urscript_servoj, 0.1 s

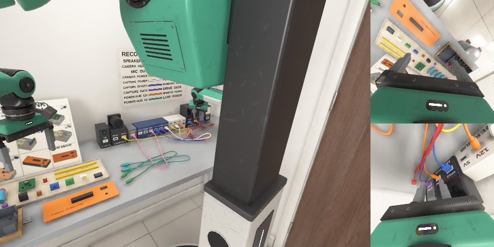R joints -3 23 6 90 1 -70 52, 504 -536 92, 30 -39 -87, 80 60 0, 34. L joints 18 68 -52 125 53 -78 77, 368 342 212, 0 0 -100, -41 91 0, 110. Torso joints 841. Base. Camera -291 397 548, 64 -66 -39, -70 -71 5
servoj([-0.0503, 0.4080, 0.1064, 1.5719, 0.0147, -1.2166, 0.9001]) # right
rq_move(175) # right
servoj([0.3228, 1.1915, -0.9153, 2.1850, 0.9333, -1.3590, 1.3357]) # left
rq_move(0) # left
set_torso([0.841])
set_base([0.000, 0.000, 0.0000])

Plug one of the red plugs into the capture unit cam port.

servoj([-0.0472, 0.4528, 0.1667, 1.5072, 0.0524, -1.1978, 0.9164]) # right
set_base([0.000, 0.000, 0.0002])
